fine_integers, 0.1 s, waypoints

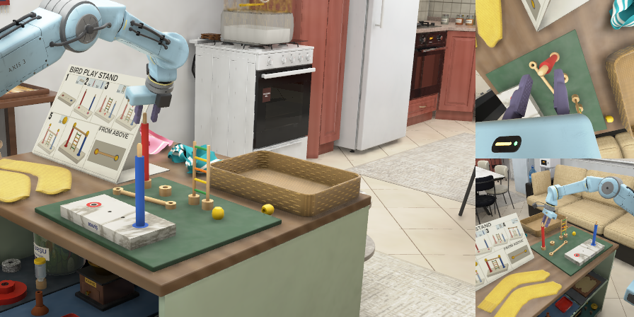R 759 168 961, 11 41 -90, 97 -25 0, 36. Camera -306 -1060 1311, 72 64 -27, 67 -74 3
75940,16844,96061,-22419,-17293,-5017,3554

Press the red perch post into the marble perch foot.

76107,17368,94878,-22427,-17300,-5028,3554
